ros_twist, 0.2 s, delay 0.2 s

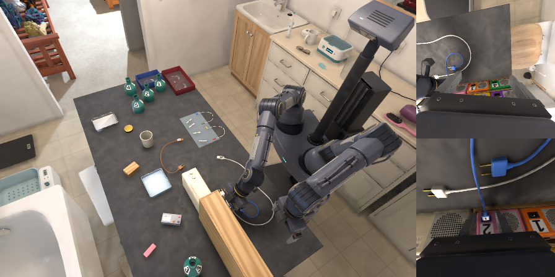R 592 261 45, 55 15 -82, -25 97 0, 45. L 435 432 220, 0 0 -100, 0 100 0, 110. Base. Camera 809 653 1093, -19 -60 -78, -96 26 4

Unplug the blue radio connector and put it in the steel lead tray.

right_twist: {linear: {x: 0.001, y: 0.002, z: -0.001}, angular: {x: 0.00, y: 0.00, z: 0.00}}
right_gripper: {position: 0.005}
left_twist: {linear: {x: 0.000, y: 0.000, z: 0.000}, angular: {x: 0.00, y: 0.00, z: 0.00}}
left_gripper: {position: 0.110}
cmd_vel: {linear: {x: 0.000, y: 0.000}, angular: {z: 0.00}}
